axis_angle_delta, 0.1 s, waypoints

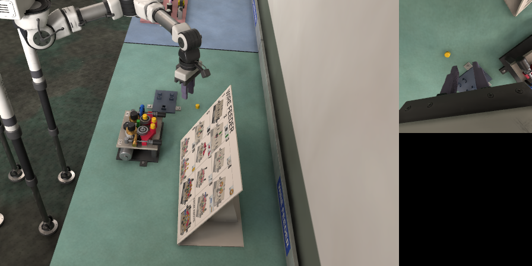R 801 -101 101, 2 -1 -100, -50 -87 0, 31. Base. Camera 832 -1269 1016, 2 72 -69, 100 4 7

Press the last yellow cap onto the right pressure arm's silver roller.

position: 1.7 1.6 -1.2; rotation: -0.94 0.05 0.32 0.3
base: 0.0 0.0 0.0
